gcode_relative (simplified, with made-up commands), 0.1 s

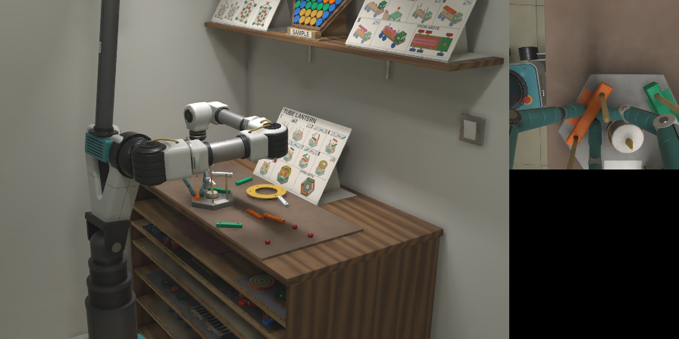R 406 59 43, 0 0 -100, 83 -55 0, 12, tips 0 -19 199, 6 6 198, -8 6 198. Base. Camera -832 -1754 863, 60 73 -32, 77 -64 0

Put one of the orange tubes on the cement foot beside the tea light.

G91 G1 X-0.5 Y0.5 Z-1.1 A0.0 B0.0 C0.0 S0.0
M100 (thumb) 0.0 -3.0 1.6
M100 (index) 1.4 1.9 1.2
M100 (middle) 0.3 1.8 0.7
